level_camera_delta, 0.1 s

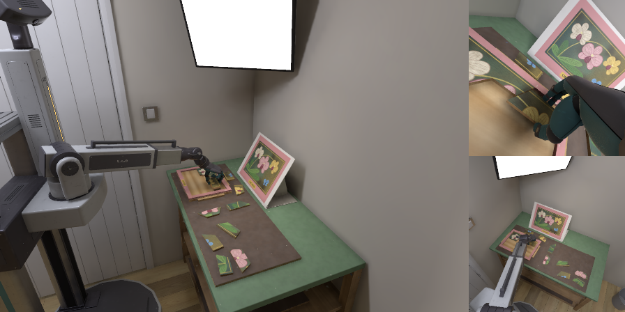R -113 809 1386, 0 100 0, 93 0 37, 45, tips 15 15 122, 24 75 123, 6 74 123, -8 29 65, -17 31 56. Base. Camera 868, 0 42 91, 100 0 0

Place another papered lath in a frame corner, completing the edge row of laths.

R501502499500498501485t501516497i500492499m500491498r500500499l500500501 B500500500
